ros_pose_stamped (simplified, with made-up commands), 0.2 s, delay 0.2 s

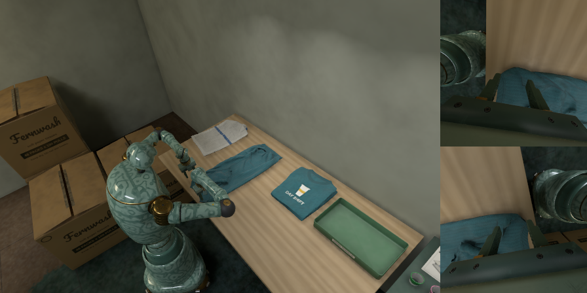R 371 -94 84, 4 0 -100, -100 3 -4, 54. L 384 135 83, 5 1 -100, 100 -3 5, 54. Base. Camera 34 -1112 1428, 33 67 -67, 82 -55 -14
right_pose: {position: {x: 0.3711, y: -0.0945, z: 0.0835}, orientation: {x: -0.696, y: 0.718, z: -0.017, w: 0.014}}
right_gripper: {position: 0.0540}
left_pose: {position: {x: 0.3845, y: 0.1345, z: 0.0831}, orientation: {x: 0.719, y: 0.695, z: 0.020, w: 0.015}}
left_gripper: {position: 0.0540}
base: {forward: 0.0000, left: 0.0000, turn_left: 0.000}

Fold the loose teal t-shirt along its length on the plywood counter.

right_pose: {position: {x: 0.3693, y: -0.0849, z: 0.0390}, orientation: {x: -0.695, y: 0.718, z: -0.023, w: 0.023}}
left_pose: {position: {x: 0.3824, y: 0.1265, z: 0.0388}, orientation: {x: 0.720, y: 0.693, z: 0.024, w: 0.022}}
base: {forward: 0.0001, left: 0.0000, turn_left: 0.000}
